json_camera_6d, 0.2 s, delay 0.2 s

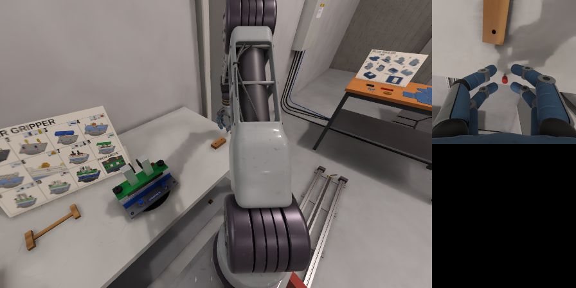R 61 -103 881, 1 75 66, -84 -36 41, 24, tips 18 -20 147, 18 20 147, -18 20 146, -18 -20 146. Base. Camera 564, 0 -75 -66
{"arm": {"position": [0.061, -0.103, 0.881], "rotation": [-0.541, 0.562, -0.626, -0.841, -0.355, 0.408], "gripper": 0.024, "thumb": [0.018, -0.020, 0.147], "index": [0.018, 0.020, 0.147], "middle": [-0.018, 0.020, 0.146], "ring": [-0.018, -0.020, 0.146]}, "base": [0.000, 0.000, 0.000]}

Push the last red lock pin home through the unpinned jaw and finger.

{"arm": {"position": [0.059, -0.088, 0.893], "rotation": [-0.540, 0.561, -0.627, -0.841, -0.354, 0.408], "gripper": 0.024, "thumb": [0.018, -0.020, 0.147], "index": [0.018, 0.020, 0.147], "middle": [-0.018, 0.020, 0.146], "ring": [-0.018, -0.020, 0.146]}, "base": [0.000, 0.000, 0.000]}
